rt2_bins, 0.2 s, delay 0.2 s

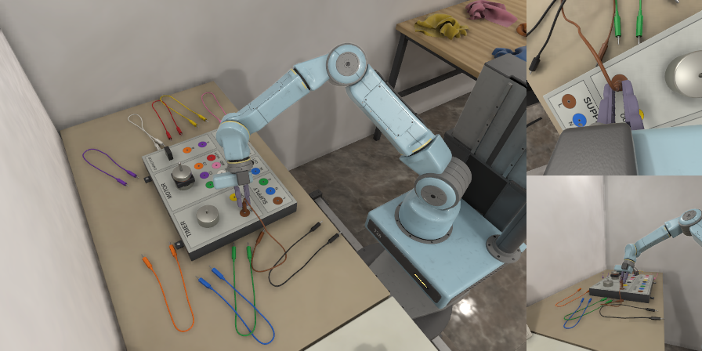R 529 -245 89, 15 53 -84, 96 -27 0, 11. Base. Camera 795 353 918, -32 -59 -74, -87 49 -2

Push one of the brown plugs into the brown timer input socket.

0 128 128 123 128 128 128 255 128 128 128
